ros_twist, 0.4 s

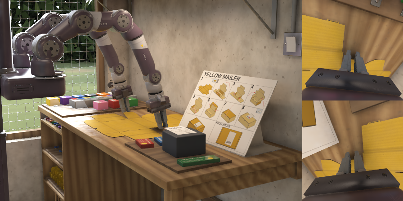R 547 -211 881, 22 -1 -97, -97 3 -22, 15. L 550 172 881, 20 0 -98, 98 3 20, 15. Base. Camera -375 -1799 1316, 47 86 -17, 88 -48 0

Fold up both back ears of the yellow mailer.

right_twist: {linear: {x: 0.001, y: 0.062, z: 0.067}, angular: {x: 0.00, y: 0.19, z: 0.09}}
right_gripper: {position: 0.016}
left_twist: {linear: {x: 0.000, y: -0.064, z: 0.066}, angular: {x: 0.01, y: 0.19, z: -0.09}}
left_gripper: {position: 0.015}
cmd_vel: {linear: {x: 0.000, y: 0.000}, angular: {z: 0.000}}
